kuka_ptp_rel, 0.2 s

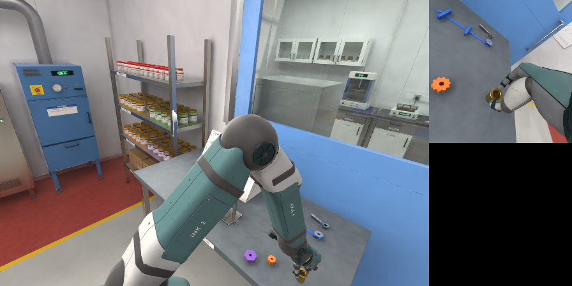R joints 80 32 125 -13 0, 162 -490 72, 0 0 -100, 17 -98 0, 17, tips 15 23 124, 15 67 125, 7 43 70. Torso joints 718. Base. Camera -208 -69 729, 89 -22 -40, -22 -97 5

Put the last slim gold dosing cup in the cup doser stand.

PTP_REL {A1 -4.54, A2 -4.69, A3 0.45, A4 4.11, A5 -0.03}
GRIP(2.3)
SET_thumb({thumb_x -0.1, thumb_y 1.0, thumb_z -0.3})
SET_middle({middle_x 0.0, middle_y 0.0, middle_z -1.4})
